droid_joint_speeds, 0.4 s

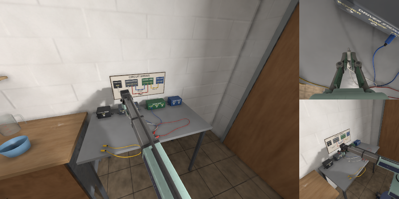R joints -9 100 167 200 0 -99 -17, 859 123 912, 2 0 -100, 44 -90 1, 10. Torso joints 503. Base. Camera 42 144 1519, 84 -25 -49, -29 -96 0

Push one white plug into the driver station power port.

[-0.07, -0.04, 0.033, 0.031, -0.02, 0.07, 0.91, 1.00, 0.000, 0.000, 0.000, 0.000]
